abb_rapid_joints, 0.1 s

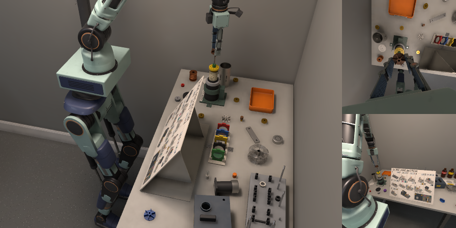R joints -6 28 29 95 -15 60 12, 478 239 281, 0 1 -100, 46 -89 0, 38. Torso joints 427. Base. Camera 697 -1123 1109, -22 71 -66, 95 30 0
MoveAbsJ [-6.1,28.3,29.1,95.2,-15.2,60.0,12.2], vmax, fine, tool0;
g_MoveTo 37.5;
Set_torso [427.1];
Set_base [0.0,0.0,0.0];

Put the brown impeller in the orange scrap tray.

MoveAbsJ [-6.4,30.3,28.7,87.3,-15.3,65.5,10.8], vmax, fine, tool0;
g_MoveTo 28.9;
Set_base [0.2,0.2,0.0];
